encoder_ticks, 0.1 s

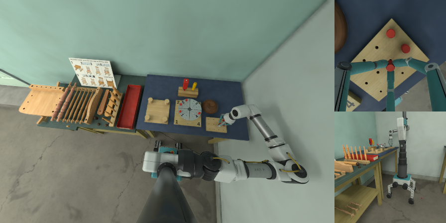R joints 58 93 -65 113 -93 81 6, 365 -438 892, 0 0 -100, -97 -26 0, 11, tips 0 -11 198, 10 6 199, -11 7 198. Torso joints 351. Base. Camera 63 -6 1851, 36 4 -93, 11 -99 -1
2709,3101,1304,3331,994,2970,2113,11,0,-11,198,10,6,199,-11,7,198,351,0,0,2048

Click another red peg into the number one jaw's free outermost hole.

2730,3086,1332,3359,1002,3018,2152,58,0,23,181,-36,-21,169,35,-21,169,351,0,0,2048
